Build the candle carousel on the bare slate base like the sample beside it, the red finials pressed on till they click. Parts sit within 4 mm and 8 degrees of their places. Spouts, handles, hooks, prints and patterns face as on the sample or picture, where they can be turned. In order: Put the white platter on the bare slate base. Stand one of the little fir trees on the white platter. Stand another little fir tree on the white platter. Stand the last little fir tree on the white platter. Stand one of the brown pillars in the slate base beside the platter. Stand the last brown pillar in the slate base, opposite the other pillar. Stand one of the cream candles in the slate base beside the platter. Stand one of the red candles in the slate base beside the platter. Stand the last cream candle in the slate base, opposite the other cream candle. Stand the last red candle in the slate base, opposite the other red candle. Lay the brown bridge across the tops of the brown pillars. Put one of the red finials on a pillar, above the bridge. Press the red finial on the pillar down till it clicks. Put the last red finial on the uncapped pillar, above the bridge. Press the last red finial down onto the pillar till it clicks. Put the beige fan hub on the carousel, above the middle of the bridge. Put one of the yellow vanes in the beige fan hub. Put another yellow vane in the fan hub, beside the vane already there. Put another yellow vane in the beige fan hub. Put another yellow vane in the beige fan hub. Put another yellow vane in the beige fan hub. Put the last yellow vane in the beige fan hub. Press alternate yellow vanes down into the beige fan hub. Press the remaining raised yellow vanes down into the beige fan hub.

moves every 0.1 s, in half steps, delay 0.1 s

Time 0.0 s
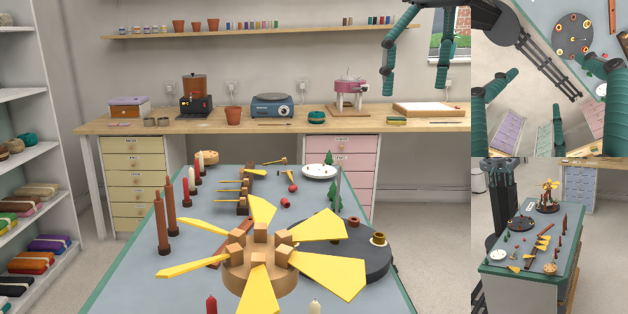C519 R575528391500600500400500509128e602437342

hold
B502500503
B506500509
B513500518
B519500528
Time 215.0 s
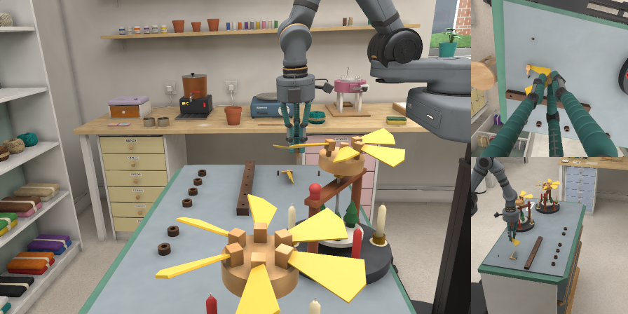C519 R538577482505600505573499431016e562452483

R507458410503536505500
R509458409503538505500
R509458404503538505500
R509456402503538505500
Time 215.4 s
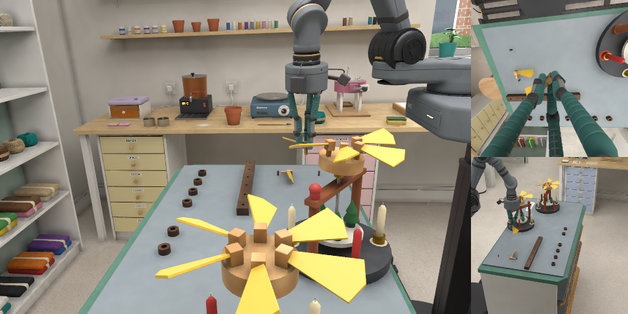C519 R540567460503600507547505412016e574447467

R510456403505540504500
R510456403506540506500
R509454402504540507500
R509454402503538505500
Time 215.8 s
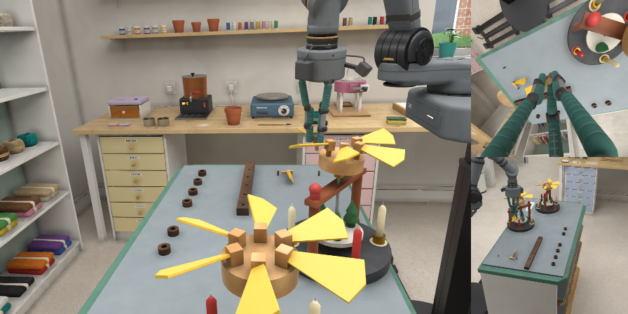C519 R542558441501600510523509403016e579446458

R509454402503540505500
R509458404506538506500
R508460412505536504500
R507464422503532505500
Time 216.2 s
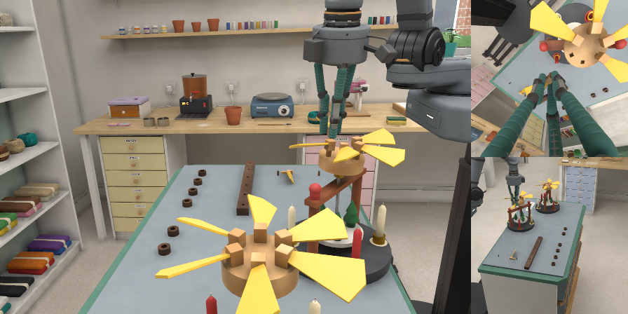C519 R544548420500599513493513401016e582446445

R503476442502524503500
R503490466501514502500
R500508484
R499518494498502501500
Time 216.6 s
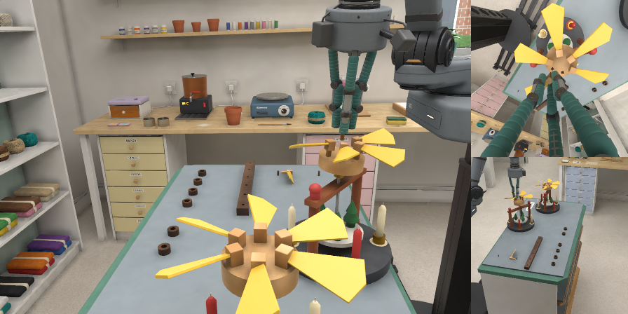C519 R546542407500599516475515404016e583448436

R499516498
hold
hold
hold
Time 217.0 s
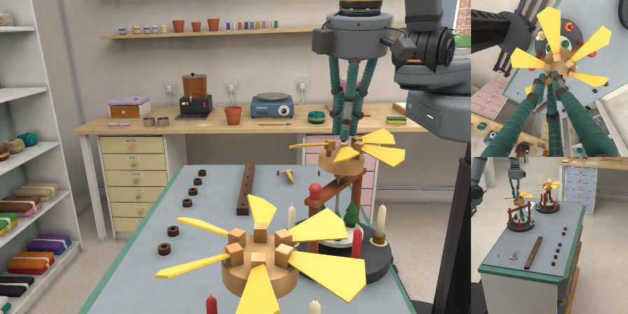C519 R546545406500599515474514404016e582449435

hold
R500502500498500501500
R501504502495502503500
R499506503495502503500
R499508503
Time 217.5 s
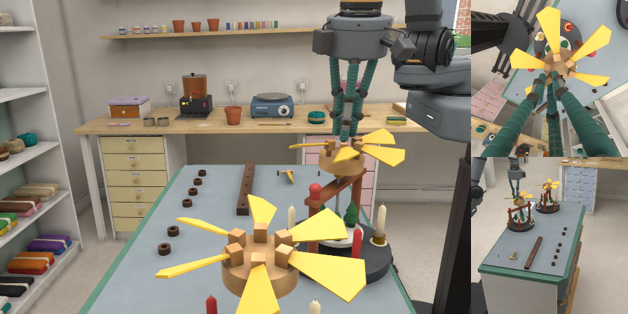C519 R546546406498599513473512404016e582448436

R500510500
R499512498
R500512500
hold
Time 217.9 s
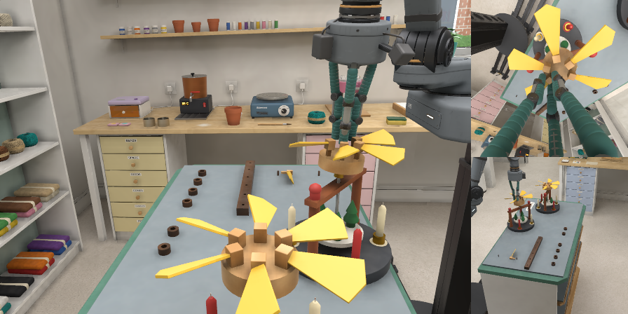C519 R546548406498599512473512404016e582448436

hold
hold
R499502498500500500512
R500496500
R501482497
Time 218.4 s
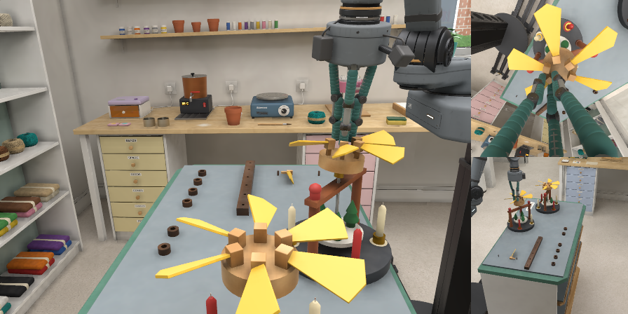C519 R546548406498599513473512404016e582448436

R501466497
R498464501
R492474510502502499500
R480484528504502495500
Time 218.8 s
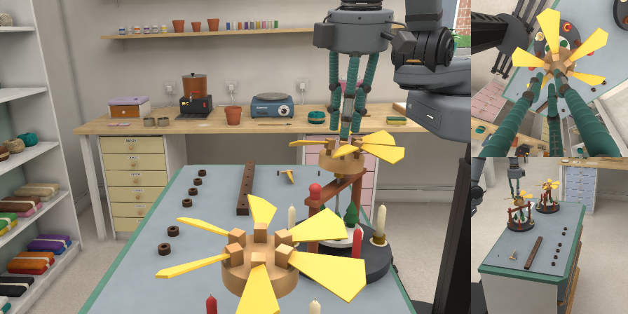C519 R546542406498599512473511404028e584447438

R467492547507504491500
R456498568507506489500
R452506580509506488500
R457526588511508487500
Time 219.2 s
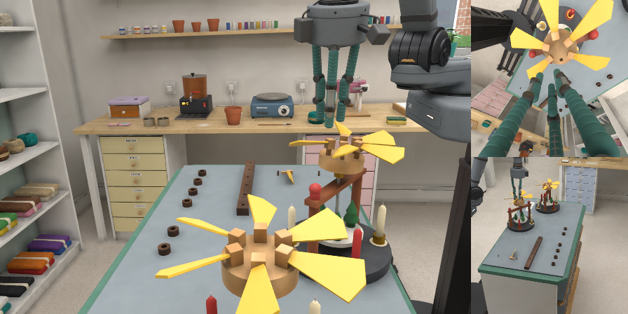C519 R539540415504599516471517406028e578449440

R463546591512508486500
R472558586511506487500
R478566585511508487500
R485570581511508487500
